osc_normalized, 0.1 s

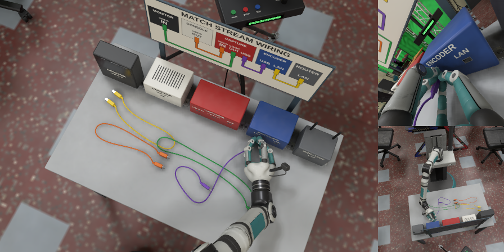R 819 -157 50, 90 41 -16, -22 12 -97, 15, tips 0 -16 145, 3 0 143, 11 11 146, -6 15 146, -13 -7 146. Base. Camera 387 -98 1403, 27 13 -95, 43 -90 0

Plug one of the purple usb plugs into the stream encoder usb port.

[0.000, 0.000, 0.000, 0.000, 0.000, 0.000, 1.00, 0.000, 0.029, -0.020, -0.036, 0.012, -0.036, -0.026, -0.034, -0.034, 0.023, -0.033, -0.031, 0.038, 0.013, -0.033, 0.000, 0.000, 0.000]
